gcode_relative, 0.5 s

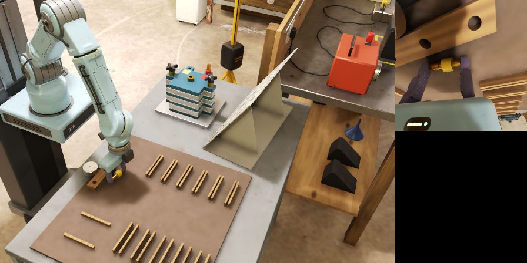R 488 -170 29, 0 0 -100, 15 99 0, 53. Base. Camera 1027 -869 962, -28 69 -66, 91 40 4

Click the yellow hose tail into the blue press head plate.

G91 G1 X0.6 Y-0.1 Z16.5 A0.0 B0.0 C0.0 S42.9
